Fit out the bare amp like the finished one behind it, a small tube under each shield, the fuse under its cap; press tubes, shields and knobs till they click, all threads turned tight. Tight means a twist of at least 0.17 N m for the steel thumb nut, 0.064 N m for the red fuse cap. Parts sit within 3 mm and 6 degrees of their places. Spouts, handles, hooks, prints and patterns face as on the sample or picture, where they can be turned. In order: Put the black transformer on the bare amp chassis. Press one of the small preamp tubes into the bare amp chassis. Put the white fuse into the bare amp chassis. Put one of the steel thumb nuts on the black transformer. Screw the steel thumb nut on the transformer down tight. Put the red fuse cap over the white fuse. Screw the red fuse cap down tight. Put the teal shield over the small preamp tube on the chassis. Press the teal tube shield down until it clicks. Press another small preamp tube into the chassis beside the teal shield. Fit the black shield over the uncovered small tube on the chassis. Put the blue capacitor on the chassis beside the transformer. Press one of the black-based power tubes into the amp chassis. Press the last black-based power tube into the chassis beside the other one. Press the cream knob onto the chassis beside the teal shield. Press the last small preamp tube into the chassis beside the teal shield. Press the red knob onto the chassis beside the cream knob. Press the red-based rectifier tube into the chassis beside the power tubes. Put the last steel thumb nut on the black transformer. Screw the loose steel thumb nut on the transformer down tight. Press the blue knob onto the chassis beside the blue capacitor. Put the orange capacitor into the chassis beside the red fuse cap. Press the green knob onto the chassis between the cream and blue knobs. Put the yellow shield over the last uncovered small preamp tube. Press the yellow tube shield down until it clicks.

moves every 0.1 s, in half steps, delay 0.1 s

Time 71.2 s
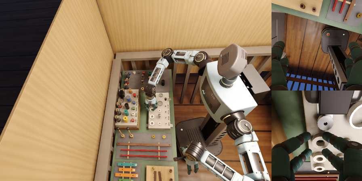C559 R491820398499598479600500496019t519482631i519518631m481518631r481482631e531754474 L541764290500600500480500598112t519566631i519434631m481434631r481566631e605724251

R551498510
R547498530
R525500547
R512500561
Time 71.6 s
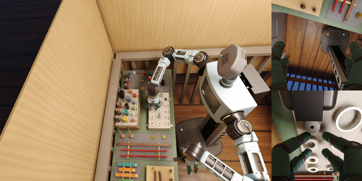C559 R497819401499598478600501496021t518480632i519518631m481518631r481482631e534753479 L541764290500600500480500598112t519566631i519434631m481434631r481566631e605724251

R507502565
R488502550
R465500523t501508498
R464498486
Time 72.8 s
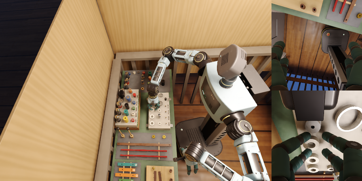C559 R497820401499598479600500496021t518480631i519517631m481518631r481482631e534752479 L541764290500600500480500598112t519566631i519434631m481434631r481566631e605724251

R509500564
R487502548t501507498
R465500521t501509498
R464498486
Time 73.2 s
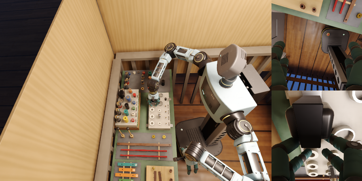C559 R495820409499598479600500496020t519482631i519518631m481518631r481482631e537750483 L541764290500600500480500598112t519566631i519434631m481434631r481566631e605724251

R481498458t500501500
R490500440t499499501
R493498435
R515500454i500492498
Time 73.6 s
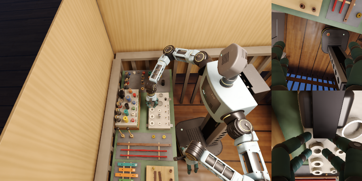C559 R492820402500598479600499496026t518483631i519524632m481518631r481482631e533753477 L541764290500600500480500598112t519566631i519434631m481434631r481566631e605723251

R540500481t500499500i500491498
R541500517i500497499
R524498545
R512498561
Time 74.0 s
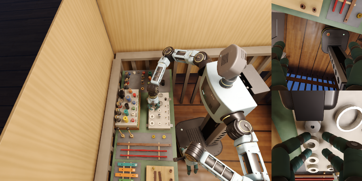C559 R497820401499598479600500496021t518480632i519517631m481518631r481482631e534753479 L541764290500600500480500598112t519566631i519434631m481434631r481566631e605724251

R507500565
R488502550t501507498
R465500523t501509498
R464498486
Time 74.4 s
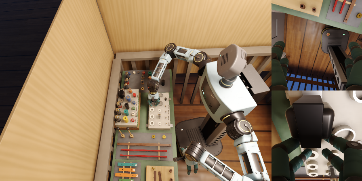C559 R495820409499598479600500496019t519482631i519517631m481518631r481482631e537751483 L541764290500600500480500598112t519566631i519434631m481434631r481566631e605724251

R481498458t500501500
R490500440t500498500
R492498433i500497500
R514500452i500492499
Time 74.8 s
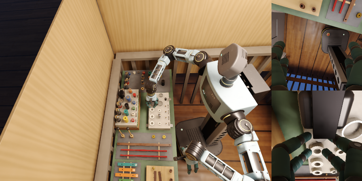C559 R492820403500598479600499496026t519483631i519525632m481518631r481482631e534753479 L541764291500600500480500598112t519566631i519434631m481434631r481566631e605723251

R540500481i500491499
R541500519i500497499
R525498547
R512498561i500501500
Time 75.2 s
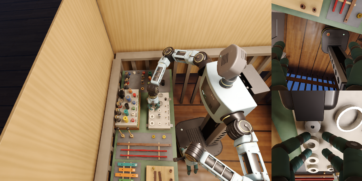C559 R497820401499598479600500496021t518480631i519517631m481518631r481482631e535753479 L541764290500600500480500598112t519566631i519434631m481434631r481566631e605724251

R509500564t500502500
R487502548t501507499e510480520
R465500521t501509499
R464498486
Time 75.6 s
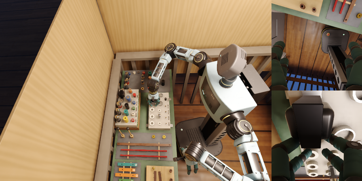C559 R495820409499598479600500496019t519482631i519518631m481518631r481482631e537750483 L541764290500600500480500598112t519566631i519434631m481434631r481566631e605723251

R481500458t500501500
R490500440t500498500
R488498435
R487500450i500491498
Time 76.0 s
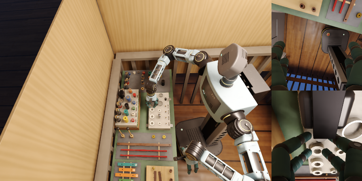C559 R492820402500598479600499496026t519482631i519525632m481518631r481482631e532753477 L541764290500600500480500598112t519566631i519434631m481434631r481566631e605723251

Ri500490498
Ri500497499
R504498501
hold
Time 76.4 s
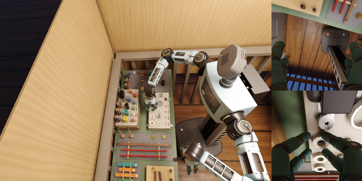C559 R491820398499598479600500496019t519482631i519517631m481518631r481482631e531754474 L541764290500600500480500598112t519566631i519434631m481434631r481566631e605723251

hold
hold
R528500502
R551500510
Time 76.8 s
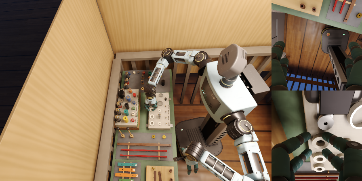C559 R491820398499598479600500496019t519482631i519517631m481518631r481482631e531754475 L541764290500600500480500598112t519566631i519434631m481434631r481566631e605723251

R546500528
R525500547
R512500561
R507500565
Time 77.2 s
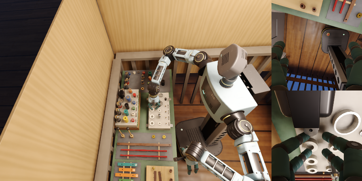C559 R496820403499598478600501496025t518476632i519517631m481518631r481482631e535752481 L541764290500600500480500598112t519566631i519434631m481434631r481566631e605723251

R488500550t500507498
R465500523t500509498
R464498486
R478500456t500501500
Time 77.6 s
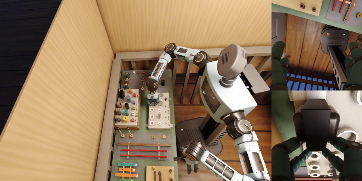C559 R493820409499598479600500496018t518484631i519518631m481518631r481482631e536751482 L541764291500600500480500598112t519566631i519434631m481434631r481566631e605723251

R490500440t500499500
R493498435i500497500
R515500454t500498500i500492499
R540500481i500491499
